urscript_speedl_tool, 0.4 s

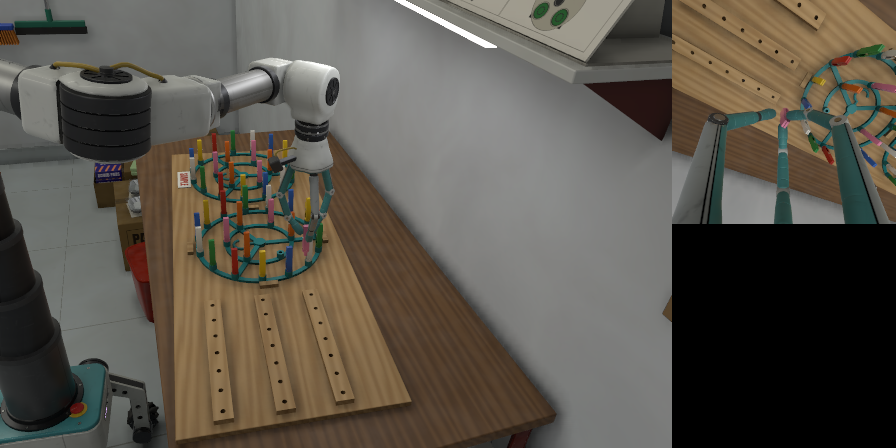R -16 605 909, 0 100 0, -24 0 97, 16, tips 0 -21 199, 11 5 199, -10 4 199. Base. Camera 769, 4 54 84, 100 -7 0

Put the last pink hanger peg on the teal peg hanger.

speedl(in_tool([0.049, 0.170, -0.003, 0.00, 0.00, 0.00]), a=5)
rq_move(254)
set_thumb([0.000, 0.000, 0.000])
set_index([0.000, 0.000, 0.000])
set_middle([0.000, 0.000, 0.000])
set_base([0.000, 0.000, 0.000])
